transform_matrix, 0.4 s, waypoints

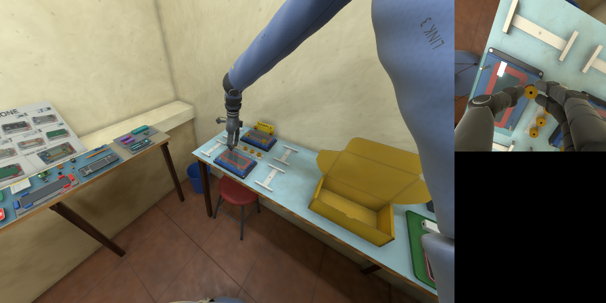R 805 64 67, 0 0 -100, 99 -15 0, 18, tips 0 -22 176, 15 17 178, -15 20 178. Base. Camera 141 9 581, 76 9 -64, 12 -99 0
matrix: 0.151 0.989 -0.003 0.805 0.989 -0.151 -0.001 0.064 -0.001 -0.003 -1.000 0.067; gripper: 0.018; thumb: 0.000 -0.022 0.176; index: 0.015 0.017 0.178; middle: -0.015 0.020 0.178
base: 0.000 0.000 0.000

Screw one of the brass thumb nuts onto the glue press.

matrix: 0.769 0.639 -0.005 0.807 0.639 -0.769 0.000 0.065 -0.004 -0.003 -1.000 0.067; gripper: 0.002; thumb: 0.000 -0.015 0.174; index: 0.015 0.013 0.177; middle: -0.015 0.014 0.176
